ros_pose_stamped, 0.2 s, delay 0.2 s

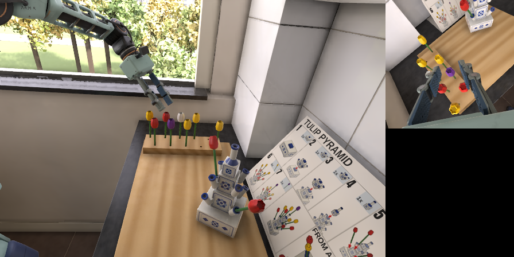R 612 233 1150, 50 -45 -74, -71 -71 -4, 44. Base. Camera 447 -464 1468, 33 80 -51, 94 -34 8
pose: {position: {x: 0.6115, y: 0.2327, z: 1.1505}, orientation: {x: 0.858, y: -0.364, z: 0.343, w: 0.120}}
gripper: {position: 0.0443}
base: {forward: 0.0000, left: 0.0000, turn_left: 0.000}

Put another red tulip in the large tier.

pose: {position: {x: 0.6139, y: 0.2962, z: 1.1041}, orientation: {x: 0.854, y: -0.354, z: 0.351, w: 0.149}}
